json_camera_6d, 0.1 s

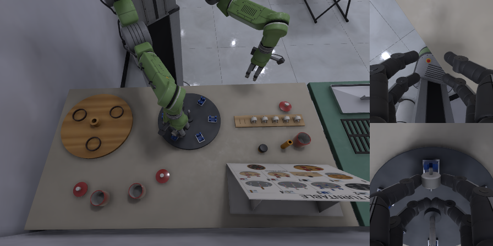R -33 28 773, 3 43 90, -83 -49 27, 21, tips 18 -18 147, 18 19 146, -18 7 143, -18 -8 143. L 335 -240 869, 3 43 90, -55 76 -35, 34, tips 18 25 146, 18 -25 146, -18 -25 147, -18 25 147. Base. Camera 774, -3 -43 -90
{"right": {"position": [-0.033, 0.028, 0.773], "rotation": [-0.560, 0.755, -0.341, -0.828, -0.494, 0.267], "gripper": 0.021, "thumb": [0.018, -0.018, 0.147], "index": [0.018, 0.019, 0.146], "middle": [-0.018, 0.007, 0.143], "ring": [-0.018, -0.008, 0.143]}, "left": {"position": [0.335, -0.240, 0.869], "rotation": [0.832, 0.491, -0.260, -0.555, 0.757, -0.345], "gripper": 0.034, "thumb": [0.018, 0.025, 0.146], "index": [0.018, -0.025, 0.146], "middle": [-0.018, -0.025, 0.147], "ring": [-0.018, 0.025, 0.147]}, "base": [0.000, 0.000, 0.000]}

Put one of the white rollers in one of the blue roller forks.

{"right": {"position": [-0.032, 0.029, 0.775], "rotation": [-0.563, 0.753, -0.340, -0.826, -0.497, 0.268], "gripper": 0.006, "thumb": [0.018, -0.010, 0.144], "index": [0.018, 0.007, 0.142], "middle": [-0.018, 0.006, 0.143], "ring": [-0.018, -0.007, 0.143]}, "left": {"position": [0.335, -0.241, 0.869], "rotation": [0.832, 0.491, -0.261, -0.555, 0.757, -0.345], "gripper": 0.034, "thumb": [0.018, 0.026, 0.146], "index": [0.018, -0.025, 0.146], "middle": [-0.018, -0.024, 0.146], "ring": [-0.018, 0.024, 0.146]}, "base": [0.000, 0.000, 0.000]}
